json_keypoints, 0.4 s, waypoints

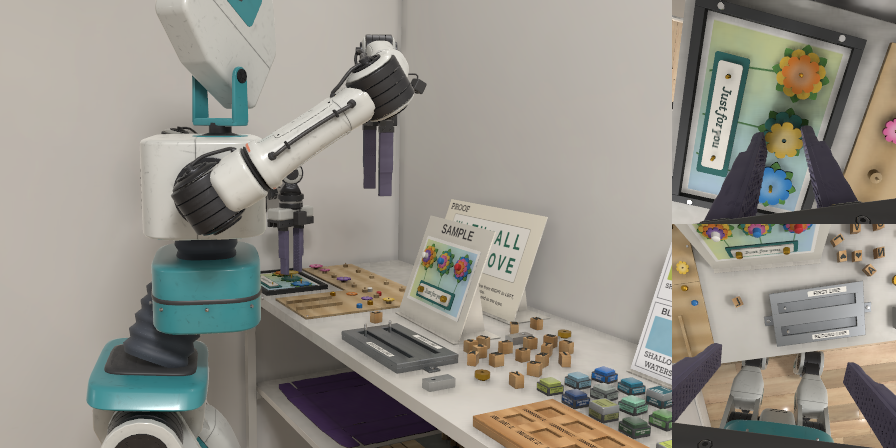R 371 31 304, 0 0 -100, 0 -100 0, 128. L 255 556 31, 0 0 -100, 78 63 0, 37. Base. Camera 59 -1370 448, 16 98 -15, 99 -16 0
{"right": {"points": [371.2, 31.0, 424.1, 371.3, 105.1, 304.2, 371.2, -42.9, 304.1]}, "left": {"points": [255.2, 556.2, 151.3, 277.4, 573.6, 31.2, 232.9, 537.8, 31.4]}, "base": [0.0, 0.0, 0.000]}

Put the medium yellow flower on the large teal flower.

{"right": {"points": [371.2, 31.1, 424.1, 371.4, 105.3, 304.2, 371.3, -42.7, 304.0]}, "left": {"points": [256.0, 556.5, 148.0, 276.4, 572.4, 28.0, 235.4, 539.8, 28.1]}, "base": [-0.5, 0.1, 0.000]}
